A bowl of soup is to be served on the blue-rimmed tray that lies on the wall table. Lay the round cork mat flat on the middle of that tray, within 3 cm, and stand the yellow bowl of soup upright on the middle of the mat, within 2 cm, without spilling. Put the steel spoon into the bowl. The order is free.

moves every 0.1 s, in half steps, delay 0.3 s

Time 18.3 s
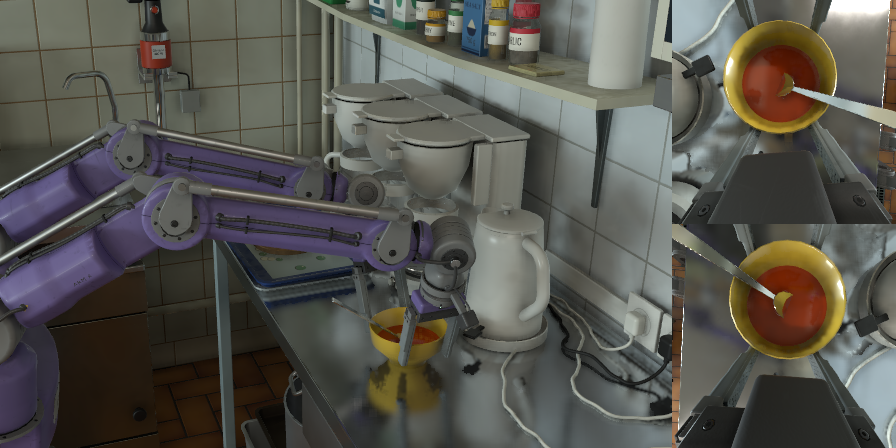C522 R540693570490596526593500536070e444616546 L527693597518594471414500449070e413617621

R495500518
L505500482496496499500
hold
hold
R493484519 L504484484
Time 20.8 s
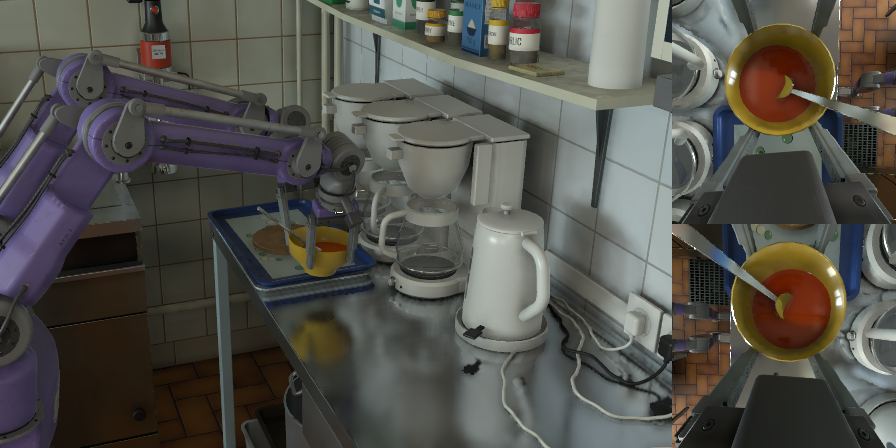C522 R498678638492597523595500531071e418594568 L487678665515595471411501454071e386590642

R457500617508504501500 L472500585494502499500
R457500617506504501500 L470500585
R457502615506504501500 L470502585
R458502611 L472504581496502499500
R461506605 L475508573
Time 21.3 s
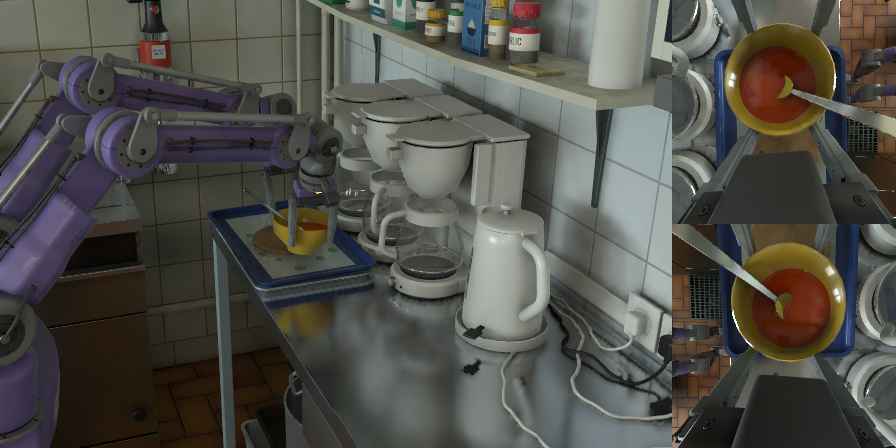C522 R488679665492597524595500530071e418601580 L477679693515595471411500455071e386594652

R468518584506504501500 L480518552
R475528561 L488526529
R484526538508502501500 L497526506
R491520523 L501520490
L504512484
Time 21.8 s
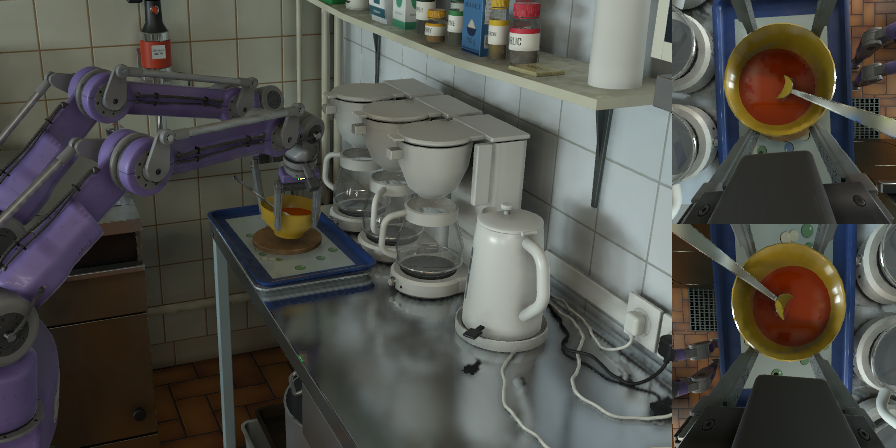C522 R480681689493597523596500528071e419614594 L469682717514595471410500456071e387602663

R493506517
hold
hold
hold
hold
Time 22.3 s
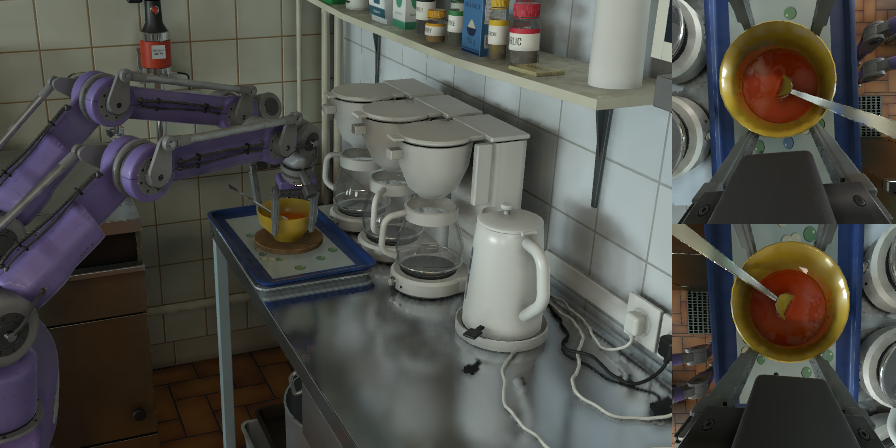C522 R478685692492597525596500529071e419616595 L468686719514595471410500457070e388604666

hold
hold
R500500502504504501509 L502500498496498497510
R503496490 L497496510
R508486475 L488486525
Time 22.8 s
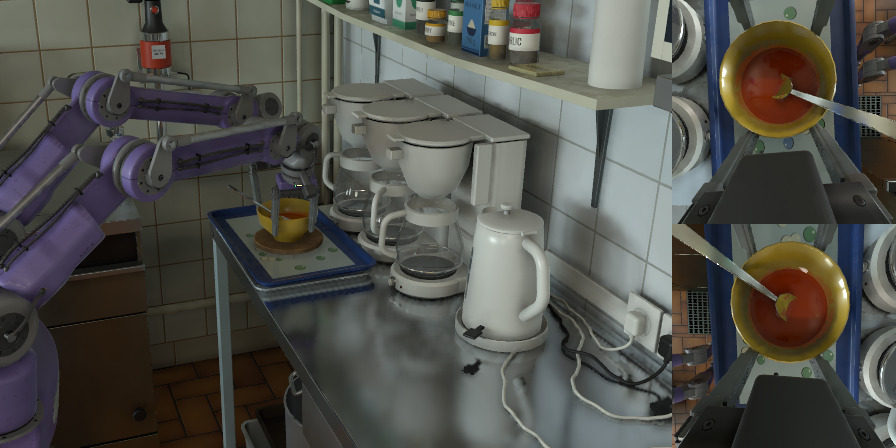C522 R478685692492597525596500529071e419616595 L468686719514595471410500457070e388604666

R509474467 L484472530
R509450467 L482448528498500500500
R505430468 L480430525
R493422463 L470422524
R484424455 L458424522
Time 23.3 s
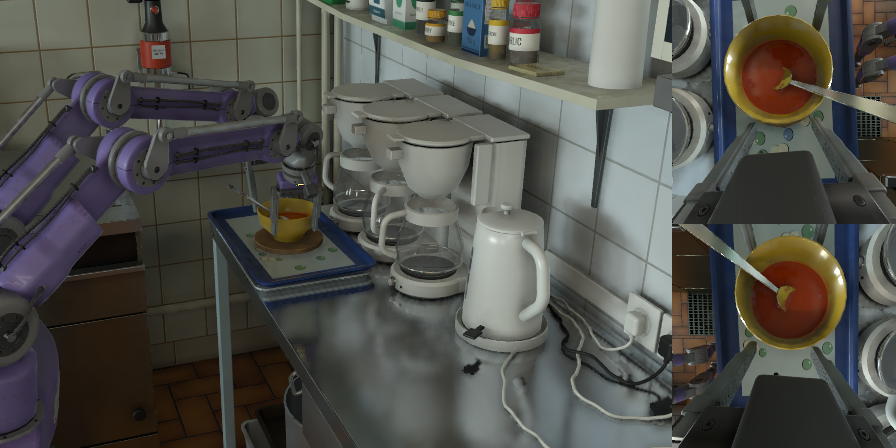C522 R479682688492596526596500528080e418611591 L466683724515594470410500456080e387605668

R479426450 L450426521
R477432452 L450432521
R481448463 L463450517
R489466476 L476468511
R496484487 L489484507
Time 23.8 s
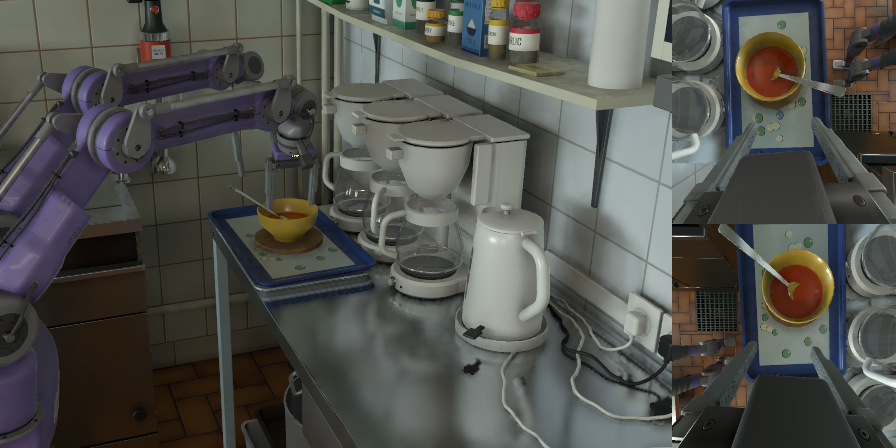C522 R477662676493596527596500527080e413598582 L456662730515594469410500456080e382601669

hold
L500500500
hold
hold
hold
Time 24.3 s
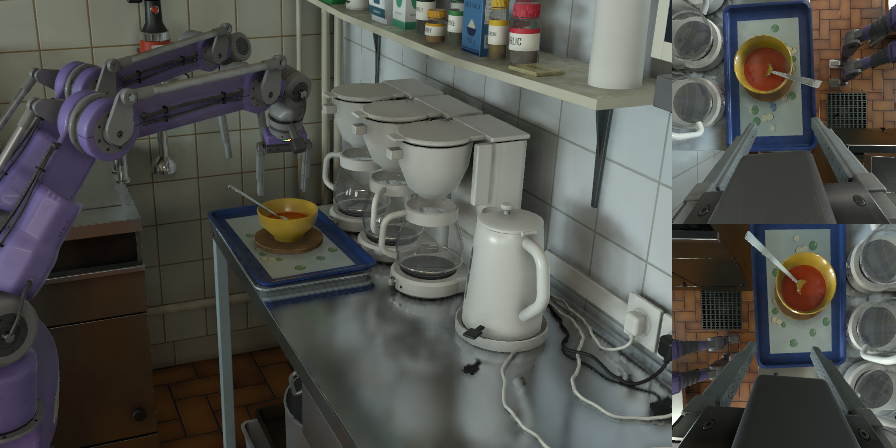C522 R474654670493596527596500527080e409592576 L450654733515594469410500456080e379600669

hold
hold
hold
hold
hold
